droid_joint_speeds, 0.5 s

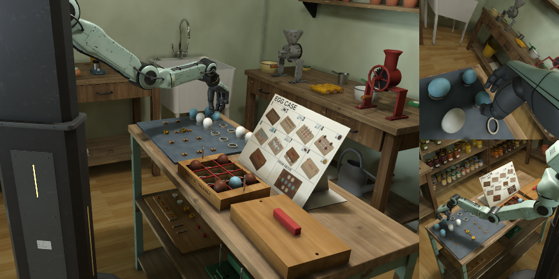R joints 42 47 49 10 -60 -16, 688 -490 78, 0 0 -100, 88 -48 0, 42, tips 19 26 148, 31 87 150, 8 86 149, -13 49 79. Torso joints 709. Base. Camera -1223 -587 674, 93 6 -37, 8 -100 4

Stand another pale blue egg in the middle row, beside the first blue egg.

[0.00, 0.01, -0.10, 0.01, 0.10, -0.02, 0.65, 0.000, 0.004, 0.000, -0.001, -0.001, 0.000, 0.001, -0.002, -0.001, 0.000, 0.000, 0.002, 0.000, 0.000, 0.000, 0.000]
